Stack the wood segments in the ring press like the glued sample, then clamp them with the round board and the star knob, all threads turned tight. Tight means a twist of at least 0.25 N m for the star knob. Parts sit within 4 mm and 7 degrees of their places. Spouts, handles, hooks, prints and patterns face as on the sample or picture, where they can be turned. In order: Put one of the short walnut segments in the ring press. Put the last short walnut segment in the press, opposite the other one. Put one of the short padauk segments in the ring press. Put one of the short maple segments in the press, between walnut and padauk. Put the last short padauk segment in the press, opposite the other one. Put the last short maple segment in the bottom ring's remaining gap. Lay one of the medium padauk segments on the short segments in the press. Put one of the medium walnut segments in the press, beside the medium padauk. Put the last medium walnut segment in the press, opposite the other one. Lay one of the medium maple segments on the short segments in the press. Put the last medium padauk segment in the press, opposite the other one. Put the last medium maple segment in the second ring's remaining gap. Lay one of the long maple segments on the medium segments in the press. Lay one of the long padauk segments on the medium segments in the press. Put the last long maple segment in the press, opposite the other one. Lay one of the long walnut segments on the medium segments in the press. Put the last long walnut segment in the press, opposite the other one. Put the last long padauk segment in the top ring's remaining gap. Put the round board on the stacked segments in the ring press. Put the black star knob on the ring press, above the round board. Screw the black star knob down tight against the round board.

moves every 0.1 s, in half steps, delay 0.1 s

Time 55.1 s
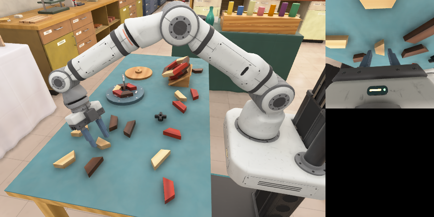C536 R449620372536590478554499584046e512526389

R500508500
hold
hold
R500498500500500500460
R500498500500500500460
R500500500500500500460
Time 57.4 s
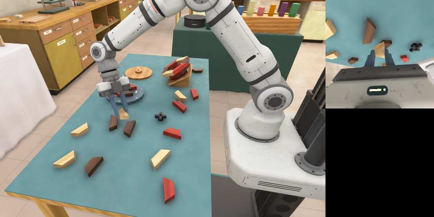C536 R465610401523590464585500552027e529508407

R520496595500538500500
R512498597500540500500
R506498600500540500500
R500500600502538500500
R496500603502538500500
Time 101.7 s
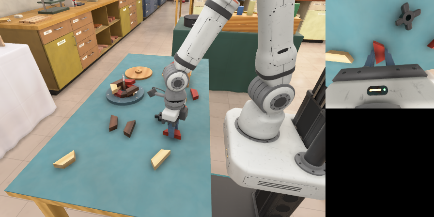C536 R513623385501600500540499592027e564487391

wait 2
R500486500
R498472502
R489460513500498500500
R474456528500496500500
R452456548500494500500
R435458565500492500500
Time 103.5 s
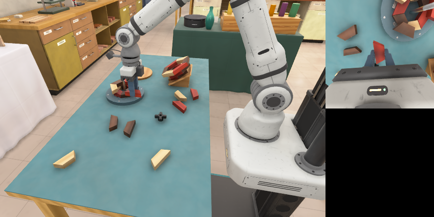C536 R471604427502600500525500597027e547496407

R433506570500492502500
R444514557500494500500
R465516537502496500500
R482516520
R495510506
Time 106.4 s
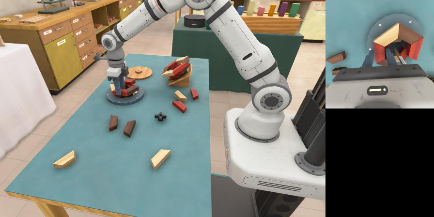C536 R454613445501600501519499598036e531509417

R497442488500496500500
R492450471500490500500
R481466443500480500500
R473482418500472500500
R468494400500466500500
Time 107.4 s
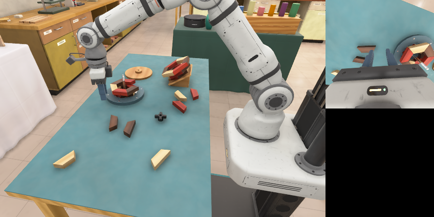C536 R443601409501600501477499597036e528508399

R465518394500464500510
R465520394498464500500
R465522396498464500500
R465522396500464500500
R467522396500464500500
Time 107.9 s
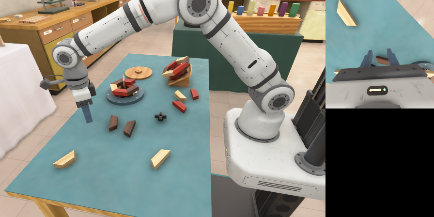C536 R435606385501600501449500586046e521514389

R467524396498466500500
R470526406498468502500
R473524418498472502500
R479518438500478500500
R487514459500486500500
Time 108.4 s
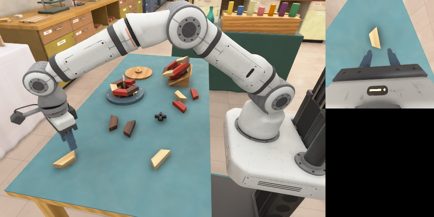C536 R427612360501600501426500568046e514526377

R492510479500492500500
hold
hold
hold
hold
hold
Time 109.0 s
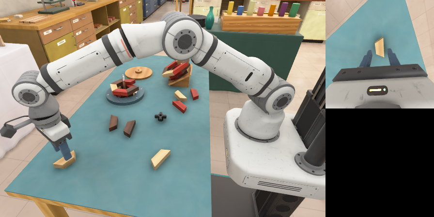C536 R425615354501600501422500562046e512530374

R500512500
R500526500
R502536500
R502536500
R502528500
R500518500
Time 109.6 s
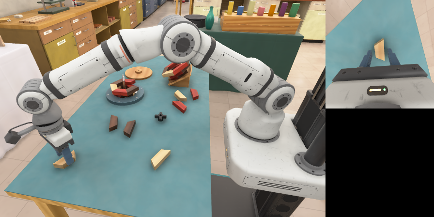C536 R425621354501600501422500562046e511532374

R500508500
hold
R500500500
R500500500500500500460
R500500500500500500460
R500500500500500500460
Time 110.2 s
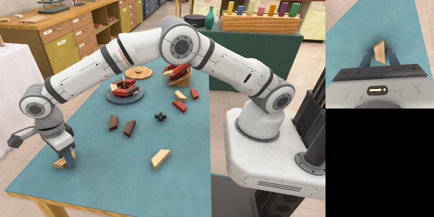C536 R425624354501600501422500562046e510533374

R500498500500500500460
R500498500500500500466
hold
hold
hold
R500488500
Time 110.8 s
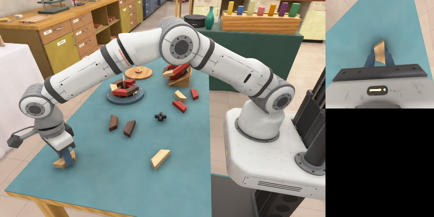C536 R425624354501600501422500562027e510533373

R504474504500502500500
R518470521500514500500
R534472543500528500500
R552474568500544500500
R565474587500554500500
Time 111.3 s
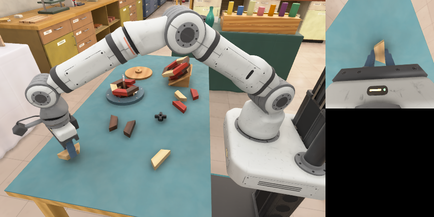C536 R429618360501600501431500572027e513527376

R572476596500560500500
R570476601500562500500
R567478603500564498500
R565478605500564498500
R559480606500564498500
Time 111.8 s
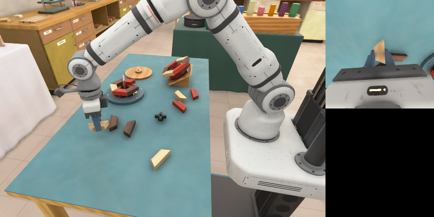C536 R447612385500600500479500598027e527509389

R555480608502564498500
R549482612502564498500
R545482615502564500500
R539484615500564500500
R536484615500564500500
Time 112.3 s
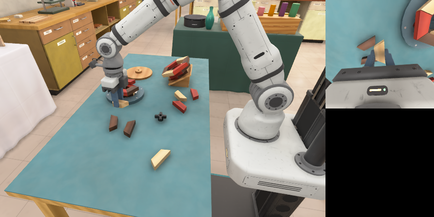C536 R460607414501600500536500593027e538500401

R530488620500564500500
R526488620502562498500
R522492621502562498500
R519496615502560500500
R516502601500552500500
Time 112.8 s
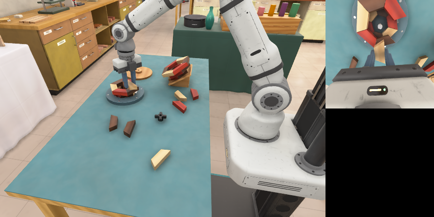C536 R467604445501600500581499559027e542500414

R513506583500542500500
R506512554502528500500
R502514530502516500500
R501510510
hold
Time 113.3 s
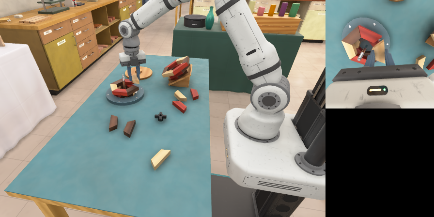C536 R469607461501600500594499533027e541503422

hold
hold
hold
R500512500
R500522500
R498528498
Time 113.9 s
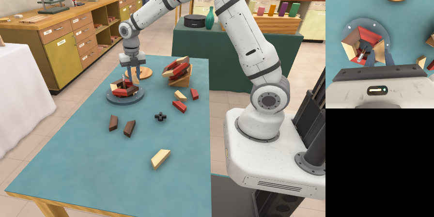C536 R469608461501600500594499534027e540503423

R498524498
R498520498
R498516500
R498510500
R498506500
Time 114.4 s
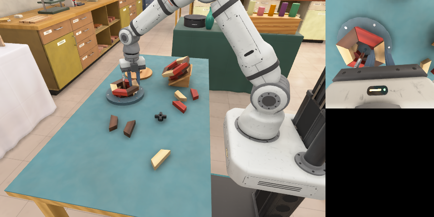C536 R469614461501600500594499534027e538506424

hold
hold
R500500500500500500510
R500500500500500500509
hold
hold
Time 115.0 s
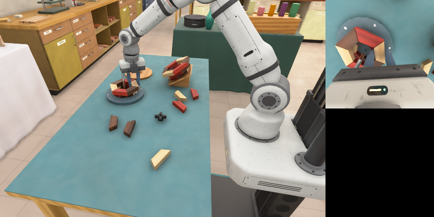C536 R468615461501600500594499534035e537506424

R502498500
R502486500
R502470500
R510450497
R526440494500498500500
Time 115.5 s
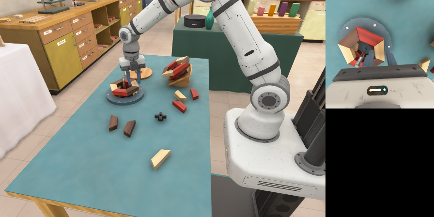C536 R469611461501600500594499534036e539505423

R555448487500496500500
R581466483500496500500
R599488480500494500500
R607506477500494500500
R608520477500494500500
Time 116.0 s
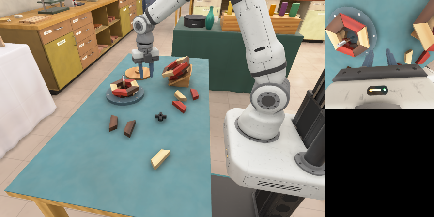C536 R487602457501600500593499537036e553495418

R608526477500494498510
R605532477500492498500
R601534478500492500500
R589534481500494500500
R575532486
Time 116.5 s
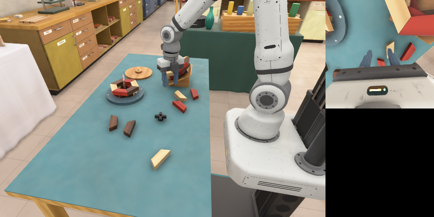C536 R514609451500600500590500543046e569488412

R549526490500498498500
R530516494
R512508497
R504502500
hold
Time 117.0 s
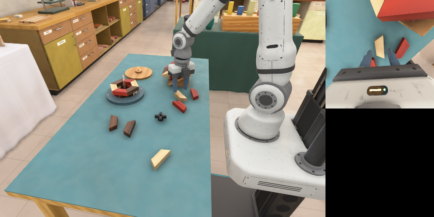C536 R524614449501600500590499544046e573486411

hold
R500514500
R500528500
R500536500
R500536500
R500528500
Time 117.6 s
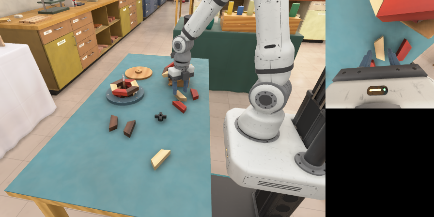C536 R524619449501600500590499544046e570488413

R500518500
R500508500
hold
hold
R500498500500498500460
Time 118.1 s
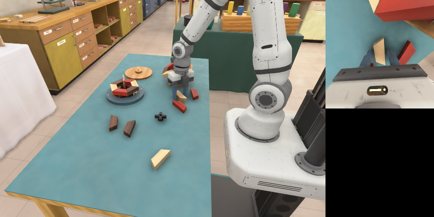C536 R524623449501600500590499544046e566489416

R500498500500498500460
R500500500500500500460
R500500500500500500466
hold
hold
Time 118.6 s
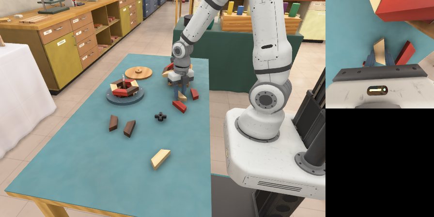C536 R524623449501600500589499545027e567489415

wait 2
R500488500
R496476500
R481468508500496500500
R459468515500492500500
R432468524500486500500
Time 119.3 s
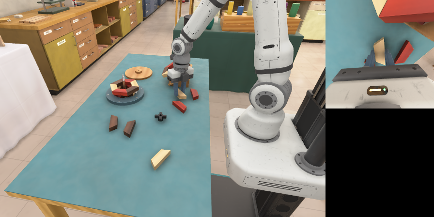C536 R522619450501600500589499546027e568488414

R412466529500482500500
R402466534500480500500
R401468536500480500500
R401468536500480502500
R400470534500480502500
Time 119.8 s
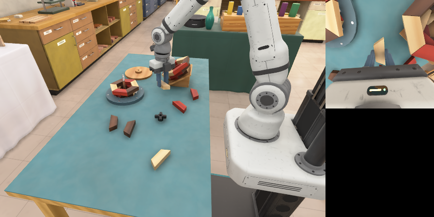C536 R500611457501600500581499559027e559492418

R400472534500478502500
R402474534500480500500
R412476529500482500500
R428482524500484502500
R449490518500490502500
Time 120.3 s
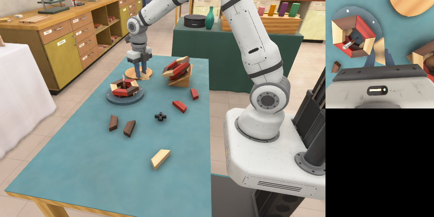C536 R475604466502600500569499572027e545501424

R469496513500494502500
R486500505
hold
hold
R500510500
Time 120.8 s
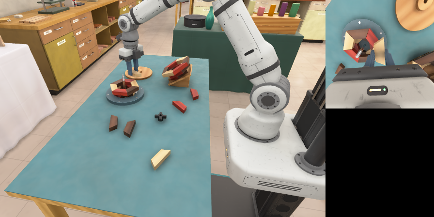C536 R467602468500600500565500576027e540505426

R500522500
R498528498
R498524496
R498518496
R498514498
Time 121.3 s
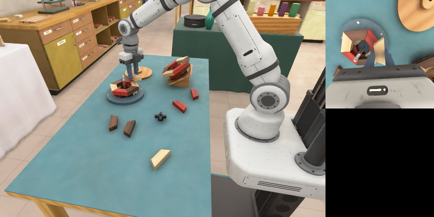C536 R467607468500600500565500576027e538506426

R500512500
R500508500
hold
hold
R500502500502500498510
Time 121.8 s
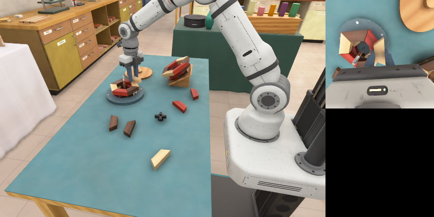C536 R467610468500600500565500576027e538507427

R500502500502500500509
R500502500500500500500
hold
hold
hold
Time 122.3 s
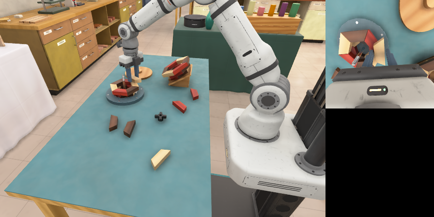C536 R467610468501600500565499576036e537507427

R500492500
R500478500
R506468496
R517464489500502500500
R536472475500504500500
R561482457500508500500
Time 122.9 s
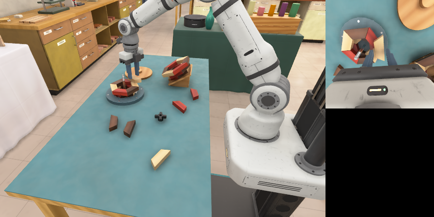C536 R468605467501600500565499576036e540505425

R578494444500512500500
R587504437500514500500
R589512437500514500500
R589516437500514500500
R589518437498512498510
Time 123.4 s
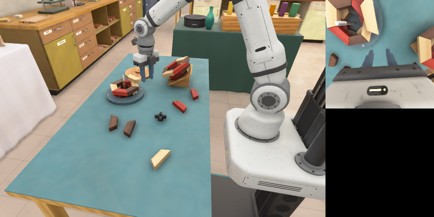C536 R487604453500600501573499569036e555493416

R589520437498512498500
R587524439500514498500
R587524439500514500500
R582524443500512500500
R570524450498510500500
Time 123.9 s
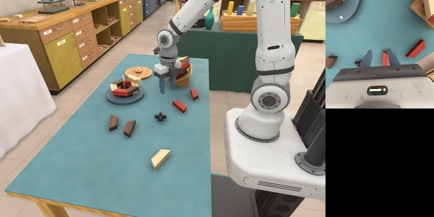C536 R510609437500600500580499560046e570486406

R551520462498508498500
R532516475
R517510489500502500500
R508504495
hold
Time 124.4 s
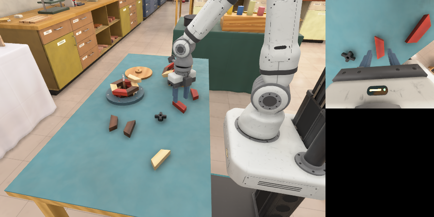C536 R523614428501600500584500555046e577485402

hold
hold
hold
R500512500
R500526500
R500536500
